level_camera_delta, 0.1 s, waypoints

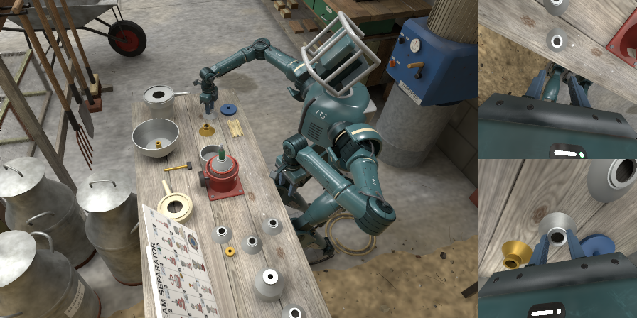R -144 1094 1355, 0 100 0, 41 0 91, 35. L 177 923 713, -1 100 0, -50 -1 87, 45. Base. Camera 1854, 1 74 68, 100 -1 0

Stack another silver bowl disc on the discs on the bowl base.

R502473486500499500489 L500500500500500500500 B499500500
